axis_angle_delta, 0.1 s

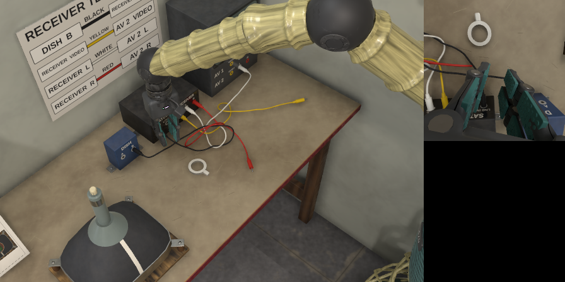R 849 -180 109, -5 6 -100, 73 69 1, 26. Base. Camera 465 620 1119, 20 -61 -77, -96 -27 -3

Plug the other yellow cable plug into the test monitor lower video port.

position: -4.4 -4.6 0.0; rotation: -0.03 -0.01 -1.00 17.0; gripper: 3.0
base: 0.0 0.0 0.0
